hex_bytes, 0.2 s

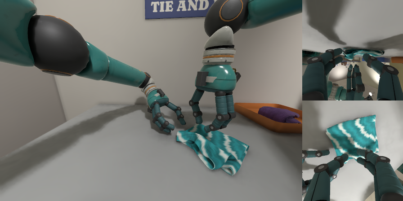R 146 136 243, 0 100 1, 38 1 -93, 20, tips 0 -19 145, 12 18 147, -12 18 146. L 83 176 303, 50 56 -66, 79 1 61, 50, tips 0 34 145, 12 -33 146, -12 -33 146. Base. Head 6 17. Camera 207, 0 29 96, 100 0 0

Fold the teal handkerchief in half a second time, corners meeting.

7D37EE82B80A7EBC37D738008008008008008008008008008008008008008008009A5800800800800800800800800800800800800800800
